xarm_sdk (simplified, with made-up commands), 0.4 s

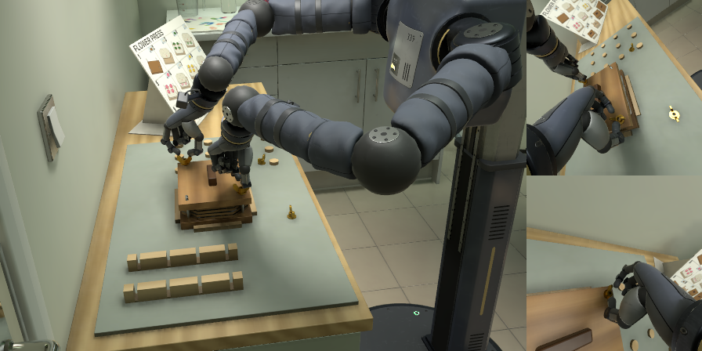R 594 -93 93, -6 4 -100, 78 -62 -7, 10, tips 18 29 107, 19 65 109, 6 43 67, -10 42 59, -22 40 53. L 489 76 94, -2 8 -100, -21 97 9, 10, tips 18 -29 106, 18 -64 108, 6 -44 66, -10 -41 58, -22 -40 53. Base. Camera 593 1087 635, -13 -88 -46, -99 16 -3
right.set_servo_cartesian([593.6, -92.8, 93.3, -175.9, 0.3, 51.9])
right.set_gripper_position(92)
right.move_thumb(18.4, 28.9, 107.0)
right.move_index(19.3, 65.2, 108.7)
right.move_middle(6.5, 43.4, 67.1)
right.move_ring(-10.2, 42.0, 58.9)
right.move_little(-22.0, 40.5, 53.2)
left.set_servo_cartesian([488.5, 76.2, 93.6, 175.0, -0.2, -167.8])
left.set_gripper_position(85)
left.move_thumb(18.0, -29.3, 106.5)
left.move_index(17.6, -63.8, 108.1)
left.move_middle(6.4, -44.2, 66.4)
left.move_ring(-10.0, -41.1, 58.4)
left.move_little(-22.2, -40.1, 53.1)
base.move(0.0, 0.0, 0.0)

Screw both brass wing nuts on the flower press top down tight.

right.set_servo_cartesian([595.9, -92.9, 99.0, -172.0, 0.0, 95.1])
right.set_gripper_position(77)
right.move_thumb(17.7, 29.9, 106.7)
right.move_index(17.4, 64.8, 107.0)
right.move_middle(6.5, 43.4, 73.3)
right.move_ring(-10.1, 40.5, 65.3)
right.move_little(-21.9, 40.4, 56.1)
left.set_servo_cartesian([487.0, 78.5, 98.6, 171.8, 0.0, -124.5])
left.set_gripper_position(79)
left.move_thumb(18.0, -29.9, 106.4)
left.move_index(17.3, -64.2, 108.1)
left.move_middle(6.4, -43.5, 74.3)
left.move_ring(-9.9, -41.1, 64.2)
left.move_little(-21.3, -39.8, 57.1)
